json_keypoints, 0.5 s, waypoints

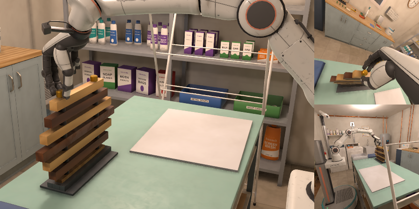R 842 29 312, -1 -1 -100, 90 -45 -1, 27, tips 21 42 176, 34 90 178, 9 91 177, -14 57 94, -30 55 84. Base. Camera 220 930 664, 32 -88 -34, -94 -35 2
{"arm": {"points": [843.1, 29.7, 432.1, 820.5, 39.4, 312.3, 862.6, 18.4, 311.9], "thumb": [20.9, 42.3, 176.2], "index": [33.6, 90.3, 177.7], "middle": [8.6, 90.8, 177.4], "ring": [-14.1, 57.5, 93.9], "little": [-30.3, 55.5, 84.5]}, "base": [0.0, 0.0, 0.000]}

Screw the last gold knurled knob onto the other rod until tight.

{"arm": {"points": [841.4, 26.4, 433.7, 819.0, 22.8, 313.5, 865.5, 30.7, 313.9], "thumb": [21.0, 41.9, 176.2], "index": [33.6, 90.2, 177.8], "ring": [-14.1, 57.5, 94.0], "little": [-30.0, 55.4, 84.5]}}
